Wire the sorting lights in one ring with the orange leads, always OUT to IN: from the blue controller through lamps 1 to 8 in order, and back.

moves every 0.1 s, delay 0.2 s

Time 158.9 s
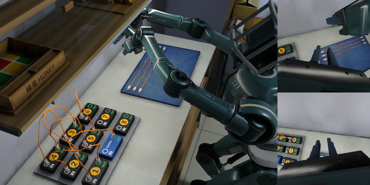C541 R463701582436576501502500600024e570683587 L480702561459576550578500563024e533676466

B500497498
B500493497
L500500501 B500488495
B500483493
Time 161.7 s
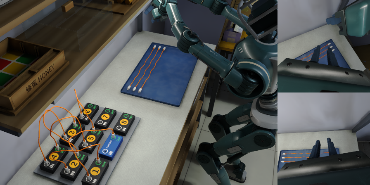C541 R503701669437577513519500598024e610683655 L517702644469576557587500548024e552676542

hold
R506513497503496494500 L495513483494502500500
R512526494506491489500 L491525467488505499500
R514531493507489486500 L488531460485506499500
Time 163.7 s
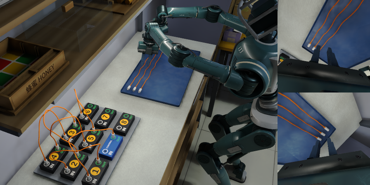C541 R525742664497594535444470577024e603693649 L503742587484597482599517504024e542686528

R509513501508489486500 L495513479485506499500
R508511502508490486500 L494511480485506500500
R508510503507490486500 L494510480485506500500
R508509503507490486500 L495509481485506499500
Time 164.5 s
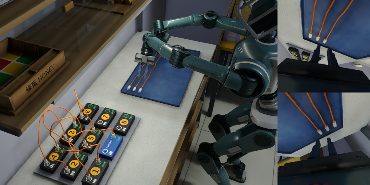C541 R532752666518579558415483549024e597698642 L498751569481582445598510480024e543692534

R505504504507490487500 L496504489486506500500
R503503504506492489500 L497503491488505500500
R502502504505494492500 L498502493491504500500
R502503504502496496500 L498502493495502500500
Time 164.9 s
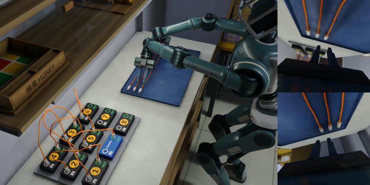C541 R534754668522568570406496534024e596700639 L497753564477569431596503471024e545696538

R502503505 L499504494
R501502504500500500500 L500503496
hold
hold
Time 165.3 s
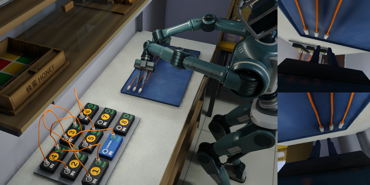C541 R535755670523565573404500530024e596701638 L497755561475564428595500468024e545698539

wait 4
R500499499
hold
hold
hold
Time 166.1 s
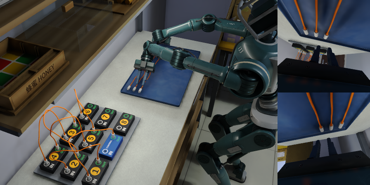C541 R535755669523564573405500530024e596702638 L497755561475564428595501468024e545698538

R500515500 L500515502
R499528500 L500528503
R499529499 L500529503
R500518500 L500518502500501500500
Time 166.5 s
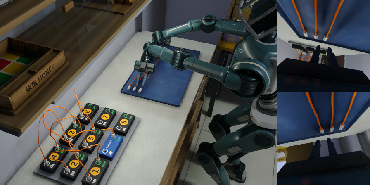C541 R535759669523565573405500530024e595703638 L497759561476565428595500469024e545699539

R500510499 L501510500
R500506500 L500506500
R500503500
hold
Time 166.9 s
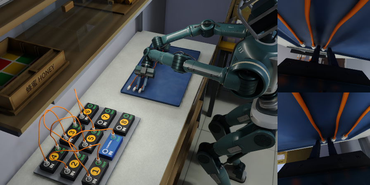C541 R535766669523565573405500530024e594708635 L497766562475564428595500468024e547705541

hold
R500500500500500500476 L500502500500500499476
hold
hold
hold
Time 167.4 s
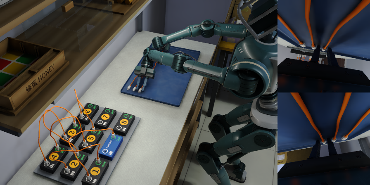C541 R535767669523564573405500530023e594709635 L496766562475564427595500468022e547706541

hold
hold
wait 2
R499482498499502502500 L506483500503498500500
R499464496497504506500 L511466500507497500500
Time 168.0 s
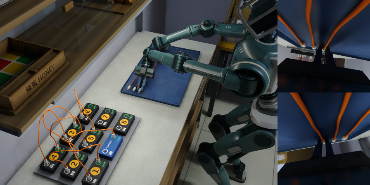C541 R535767669523565573405500530013e595709635 L496766562475564427595500468013e547706542

R498461495494507510500 L513461499511495501500
R495471496492510513500 L516470500514493501500
R493480498491511514500 L515479504516492501500
R493483500491511514500 L515483507516492501500
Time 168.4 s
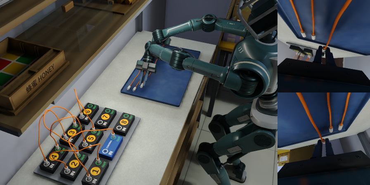C541 R535755668521570569407494535013e596701639 L500755562477570433596504471013e543695534

R494486503491510514500 L516486510516493501500
R494490505492511515500 L515489513516493501500
R494494506492511515500 L515493515516493501500
R494495507492511514500 L514494517516492502500e498492487
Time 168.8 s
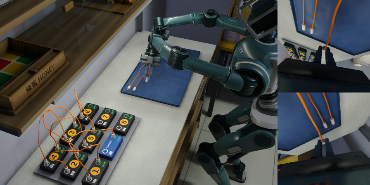C541 R532748668516582555416482551013e598696643 L506747565481584449598512484013e540687523

R494495509491510514500 L514495520516492502500e499493490
R493494510491510515500 L514495522516493501500
R493495510492511515500 L513494524516493501500
R492494509492511514500 L511493526516493501500
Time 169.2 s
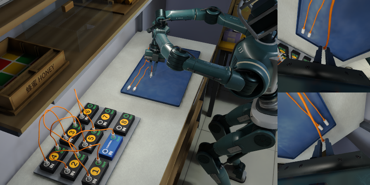C541 R529745670506591542430474567013e602694648 L512745572483593468598518498013e539684518

R491494508492510514500 L510494531516493502500
R491494508492511515500 L509494534516493502500
R489494506491511515500 L507494537516493502500
R488494505491510515500 L505494540517493501500
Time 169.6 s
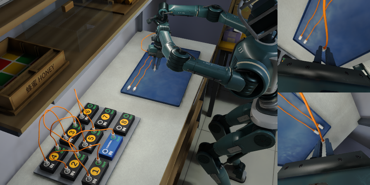C541 R525742674492595529448471580013e606693653 L517742584482598489597519513013e539684516

R486494504492510514500 L502494542517493501500
R486494502492511514500 L501494544516493502500
R486494500492511515500 L500495543516493502500
R487495499492511515500 L499495543517493502500
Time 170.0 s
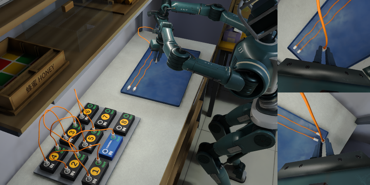C541 R520739676475595519467474591013e609694657 L519739601480597511595517527013e540685520

R488495497491511514500 L498495540517493502500
R489496495491511514500 L498496538516493502500
R492497494492510515500 L499496534516494502500
R493498493492510515500 L500497530516494502500
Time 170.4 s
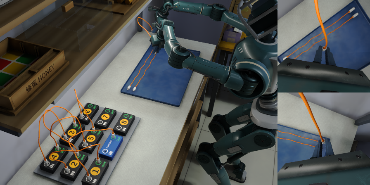C541 R515737675458590512488482598013e613696660 L518737619474592531591512541013e541687527

R495498491492511515500 L499498524517493502500
R496499490492510514500 L500499519516493501500
R498499494495506509500 L500499510510496501500e499500498
hold
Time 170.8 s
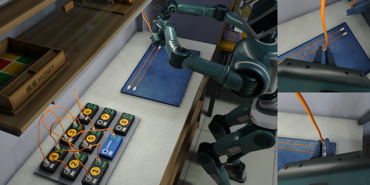C541 R512736672442581508506494600012e620700666 L517736632468581548586504551013e542690530

hold
L500500500
hold
B500503502
